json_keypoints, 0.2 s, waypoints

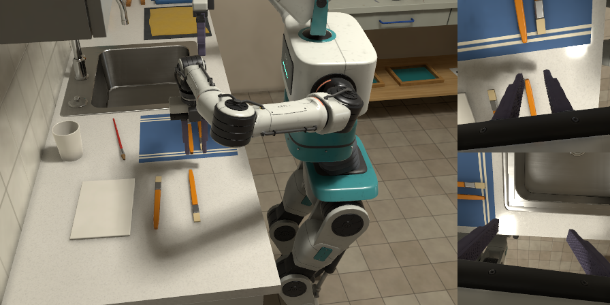R 388 -332 192, 0 0 -100, 0 -100 0, 128. L 408 102 68, 0 -1 -100, -100 -10 0, 38. Base. Camera 354 1242 923, -3 -79 -61, -100 4 0
{"right": {"points": [387.7, -332.5, 312.5, 387.6, -258.3, 192.6, 387.6, -406.3, 192.4]}, "left": {"points": [407.8, 102.6, 188.1, 379.5, 99.1, 68.0, 436.8, 104.7, 68.2]}, "base": [0.0, 0.0, 0.000]}

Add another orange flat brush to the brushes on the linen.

{"right": {"points": [387.4, -332.3, 312.9, 387.4, -258.2, 192.9, 387.4, -406.2, 192.9]}, "left": {"points": [412.0, 155.4, 186.1, 381.2, 152.5, 66.2, 441.5, 158.9, 66.0]}, "base": [-0.2, 0.0, 0.000]}
